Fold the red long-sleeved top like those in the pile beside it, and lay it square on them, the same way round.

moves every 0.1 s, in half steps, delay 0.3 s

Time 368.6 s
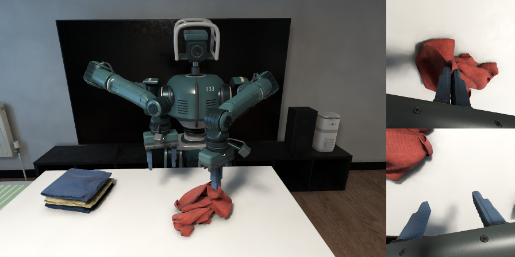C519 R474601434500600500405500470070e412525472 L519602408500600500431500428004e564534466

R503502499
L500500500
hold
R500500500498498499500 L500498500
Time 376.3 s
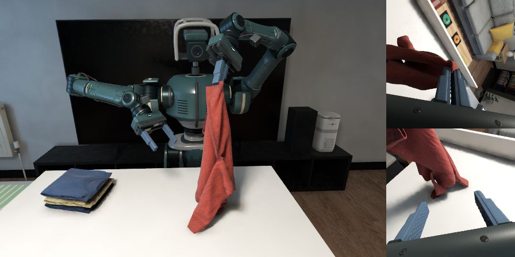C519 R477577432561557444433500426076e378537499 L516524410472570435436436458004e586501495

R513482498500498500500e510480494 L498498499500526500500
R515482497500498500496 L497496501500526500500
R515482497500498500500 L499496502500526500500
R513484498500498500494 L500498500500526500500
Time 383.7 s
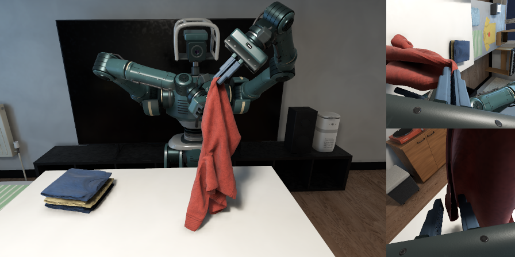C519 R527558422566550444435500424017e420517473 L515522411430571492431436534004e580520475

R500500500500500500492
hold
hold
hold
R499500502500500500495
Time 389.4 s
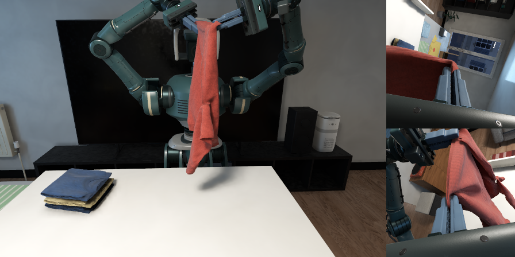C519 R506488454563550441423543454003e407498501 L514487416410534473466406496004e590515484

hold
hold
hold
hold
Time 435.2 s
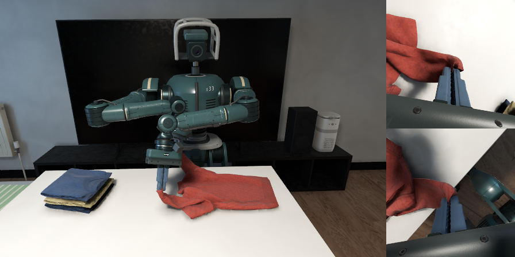C519 R484608485500600509420495560003e410559464 L474609413491589456412472463003e550555462

R522474506506516501500 L526484467493478517500
R524476507508518502500 L526486467493480517500
R525476505508518502500 L526488467493482517500
R525474505508516502500 L527488465493482517500
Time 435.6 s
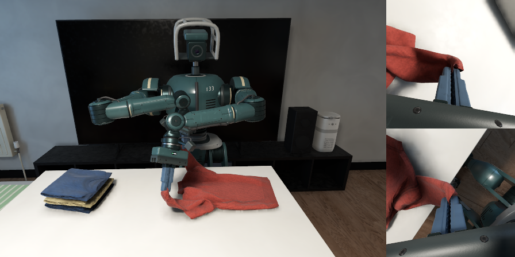C519 R488602486501599514427491568003e415556462 L479605405488585448423459451003e555555462

R527476506508516502500 L528488463493482517500
R528476507508518502500e526480494 L530488464493482517500
R528476507510518503500 L530490464493482517500
R528478507509518505500 L532490465493482517500
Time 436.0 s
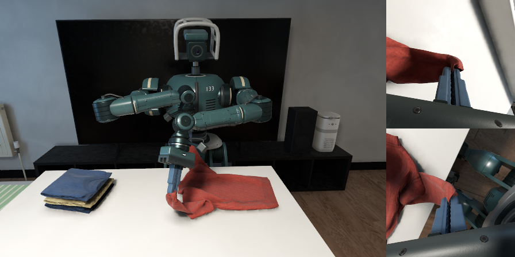C519 R494596487501598520437485576003e421554460 L485602397485580442437447443003e561556462

R531480506507518504500 L533490466493482517500
R534480505508518502500 L534490469493484517500
R533482507508518502500 L535490471493482517500
R531484506508518502500 L533490475493482517500
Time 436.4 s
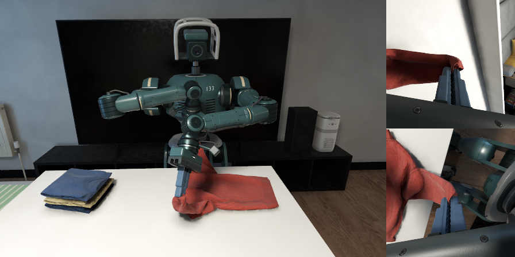C519 R500591488502597526449478583003e427550459 L492600389484575436453437438003e566558462

R533486507508518502500 L533488478493482517500
R535488506507518504500 L537490480494482515500
R535490506508520507500 L538490482497484514500
R535492506507522508500 L540490486498484512500
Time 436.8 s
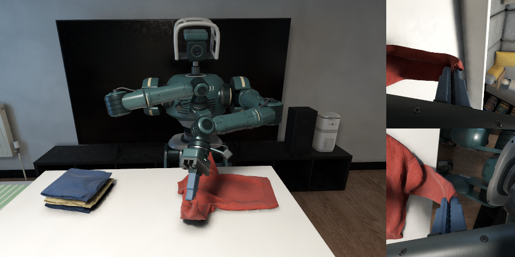C519 R508587489504595532461472588003e433548458 L499597383484569430470429437003e571559463

R538494506505522507500 L541490489499482513500
R540494507505524507500 L543492490499482513500
R540494507505524507500 L544492491500484512500
R538496506505522507500 L543492493500484512500
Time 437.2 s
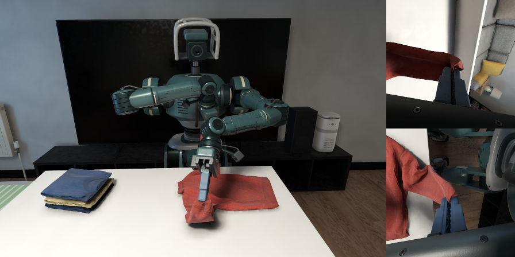C519 R516585491504593536477465591003e441546458 L508595379486566426486425436003e577560464

R531498506505518507500 L535492495500486509500
R525498505504512505500 L525494496499490506500
R513500501502508501500 L514498496
L503500499
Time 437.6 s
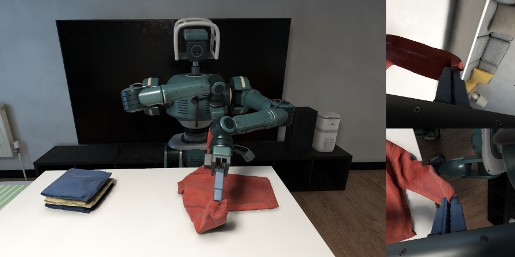C519 R525584492505592539495461592003e449544458 L517593377489565425502424435003e582561466

hold
hold
L500500500
hold
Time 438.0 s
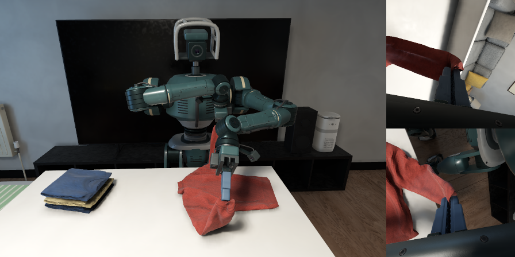C519 R527584492506591540500460591003e450544458 L520593377490564424505424435003e583561466

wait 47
R501498503 L502500497
R500496504502500501500 L502500492499500502500
R499494506504500500500 L503500486496498502500
R500494507 L505502482495498501500
R500494507504502500500 L505502482496498500500
R500492509504502500500 L506500481496498500500
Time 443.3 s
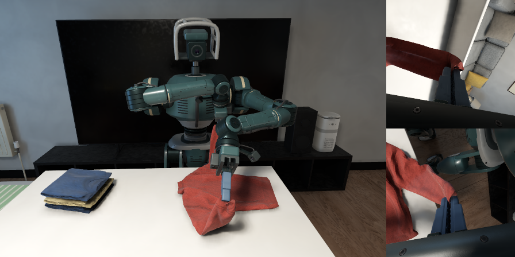C519 R527584493505591541499459591003e450544458 L520593376490564424505424435003e583561466

R500492507504502500500 L506500481495498501500
R500492507504500500500 L506502481
R500492509506500501500 L505502482495500501500
R500494509506502501500 L505500482
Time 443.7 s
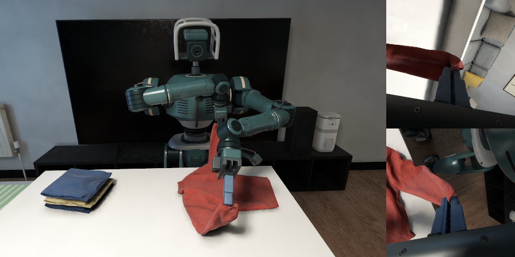C519 R527582495506590544500456590003e450544458 L521593371491561421507421438003e581562465

R500494507504502500500 L505500482496498500500
R500494507504502500500 L505500482495498501500
R500494507 L505500487
R500496504503500499500 L504500489497498501500
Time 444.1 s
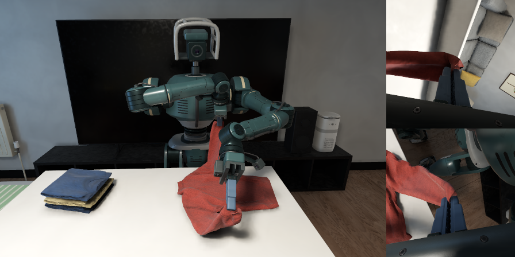C519 R527580497506588547501453588003e450545458 L523593367491558419507420441003e580563465

R501498503 L501500494
hold
hold
hold
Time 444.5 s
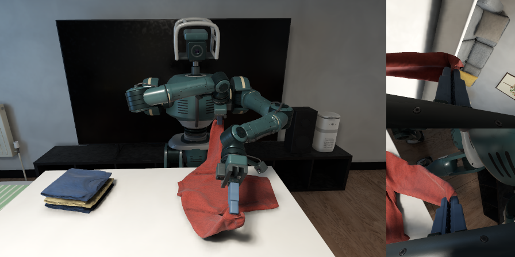C519 R527579498506587549501451587003e450545458 L523593364491556418509418443003e579563465

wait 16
R497502498 L500494507502502501500
R492504498498498499500 L503488515504502500500
R490506497 L506480526508502502500
R489508496498496499500 L504476532510504503500
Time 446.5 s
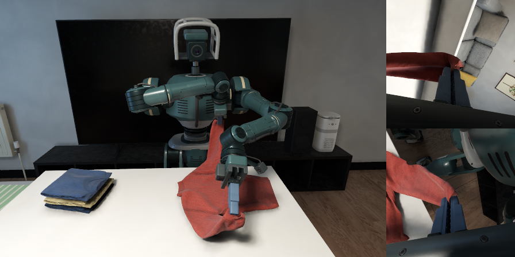C519 R527579498506587549501451587003e450545458 L523593365491557418509419443003e580563465

R484510496497496498500 L505476535511504504500
R484510496497496498500 L504476537511504504500
R484508496498496499500 L504476537512504502500
R484508496498496499500 L504478537512504502500
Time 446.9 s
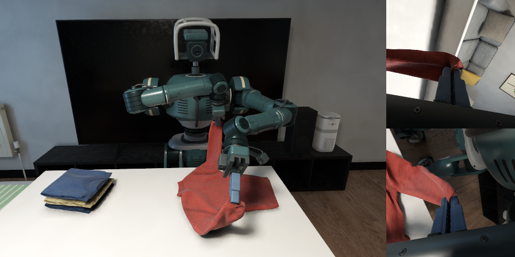C519 R524581497506588548498453588003e447546458 L525588372488562422509423437003e585560466

R485510494497496498500 L504478537511504504500
R486510497 L506478538511504504500
R486508497498496499500 L506480538511504504500
R484508496497496498500 L506482538512504502500
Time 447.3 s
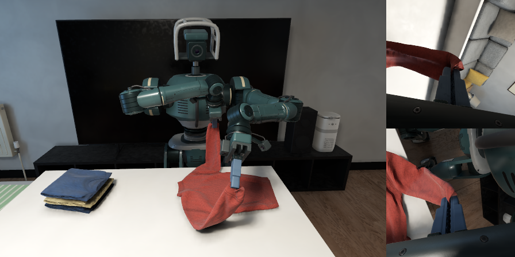C519 R521583496506589546495455589003e444547458 L526583380484568429508429430003e590557469

R484510496497496498500 L503482539512504502500
R484510496497496498500 L505482540512502502500
R483508497497496498500 L505484540512504502500
R481508496496494500500 L505482540512504502500
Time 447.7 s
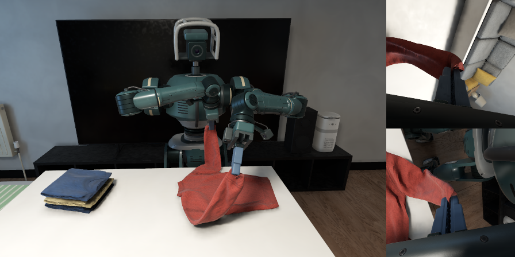C519 R517585495506590544492457590003e441548458 L527578389480574435507435424003e594554471

R482508495494494499500 L506482542512504502500
R484508496495494497500 L506482542512504502500
R483508497497494498500e483498502 L506482542512504502500
R481508496496496500500e485494503 L506482542513504501500
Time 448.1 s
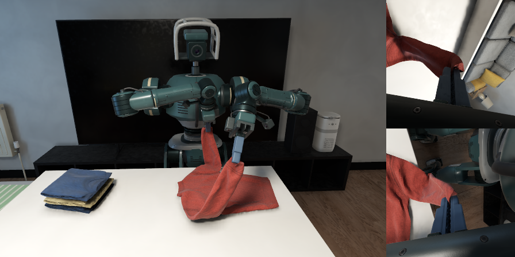C519 R513587494505591541488460591003e437548458 L528574398477579443506443418003e598552473

R481508496496496500500 L506484542513504501500
R481508496495494497500 L505486544514502503500
R481508496495494497500 L505490544514502503500
R481510496496494500500 L506492542513504501500
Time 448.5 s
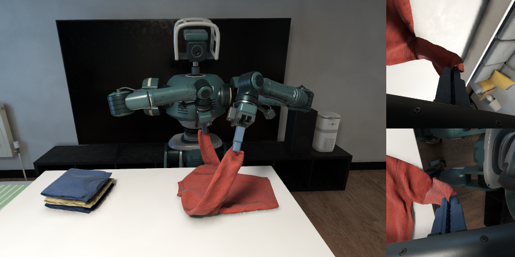C519 R509589493505592538484463592003e433548458 L530570408474583451504451413003e601550475

R481510496496494500500 L505494544513504501500
R481510496497494498500 L506498545512504502500
R481512496495492497500 L506502545514504503500
R479514497494490499500 L505504544515502502500
